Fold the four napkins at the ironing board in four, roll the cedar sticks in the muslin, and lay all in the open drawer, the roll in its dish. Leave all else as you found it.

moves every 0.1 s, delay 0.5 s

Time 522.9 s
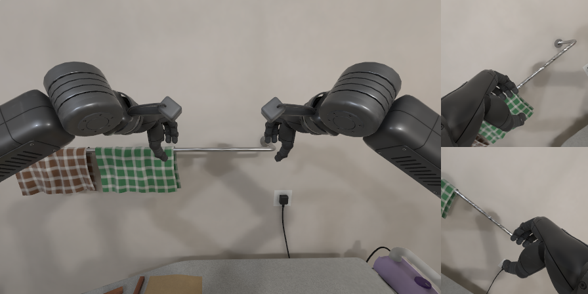C514 R533526362491585553485447583042t515518624i521575626m504575625r488576622l473577609e604544298 L471526362510585552486553417042t515482624i521425625m504425625r487424621l473422609e397537293 E500514

B513554499
B512550499
B510546500
B509542500
B508536500
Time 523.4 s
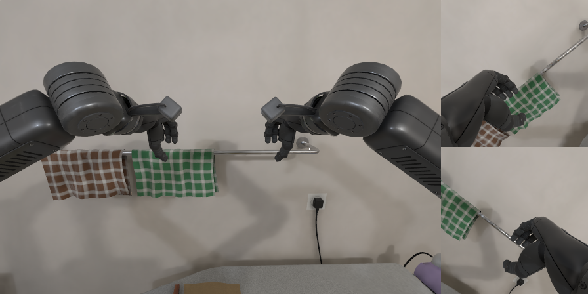C514 R533526362491585553485447583042t515518624i521575626m504575625r488576622l473577609e605544297 L471526362510585552486553417042t515482624i521425625m504425625r487424621l473422609e398537292 E500514

B507531499
B505525499
B504519500
B503513500
B502507500
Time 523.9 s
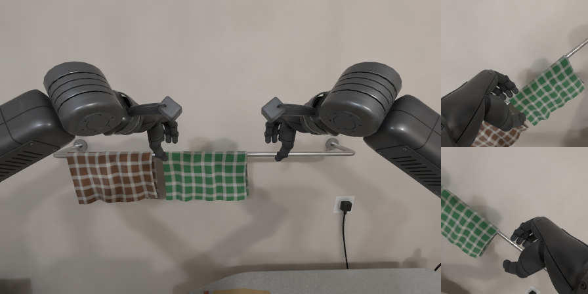C514 R533526362491585553485447583042t515518624i521575626m504575625r488576622l473577609e605544297 L471526362510585552486553417042t515482624i521425625m504425625r487424621l473422609e398537292 E500514

hold
hold
hold
hold
hold
